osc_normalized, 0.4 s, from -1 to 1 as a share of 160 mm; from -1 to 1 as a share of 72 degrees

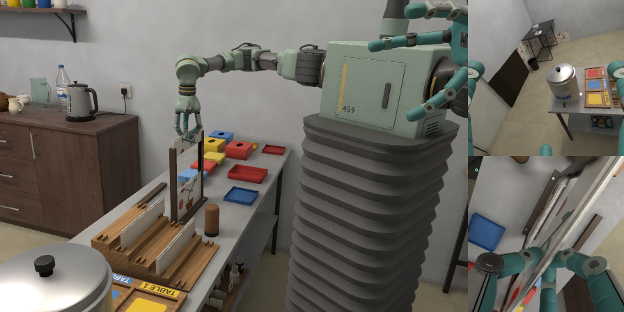R 236 -591 310, 1 -1 -100, 49 -87 2, 3, tips 0 -13 145, 5 6 143, -4 6 144. L 422 210 657, 74 -61 -29, -59 -79 15, 142, tips 0 82 147, 71 -41 147, -71 -41 147. Base. Camera 957 450 694, -64 -69 -34, -75 66 4

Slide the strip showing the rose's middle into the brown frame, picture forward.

[-0.001, 0.004, -0.438, 0.000, 0.000, 0.000, 0.34, 0.000, 0.000, 0.000, 0.000, 0.000, 0.000, 0.000, 0.000, 0.000, 0.002, 0.000, -0.001, 0.000, 0.000, 0.000, -1.00, 0.000, 0.000, 0.000, 0.000, 0.000, 0.000, 0.000, 0.000, 0.000, 0.000, 0.000, 0.000]
